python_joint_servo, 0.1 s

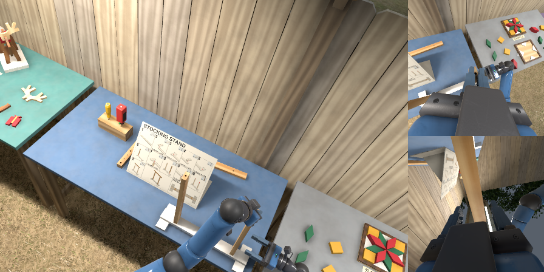R joints 35 34 80 100 -111 116, 569 -311 190, 22 98 0, -98 22 1, 66. L joints -44 79 76 -1 -111 1, 576 -259 458, 52 -47 -71, -67 -74 0, 10. Torso joints 491. Base. Camera -49 -55 1544, 64 5 -77, 25 -96 15
right.servo_j([0.619, 0.595, 1.391, 1.741, -1.930, 2.025])
right.gripper.move(0.066)
left.servo_j([-0.768, 1.386, 1.324, -0.018, -1.932, 0.017])
left.gripper.move(0.010)
torso.move(0.491)
base.move(0.000, 0.000, 0.000)

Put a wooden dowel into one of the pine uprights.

right.servo_j([0.619, 0.595, 1.389, 1.741, -1.930, 2.024])
left.servo_j([-0.768, 1.388, 1.315, -0.019, -1.933, 0.017])
left.gripper.move(0.028)
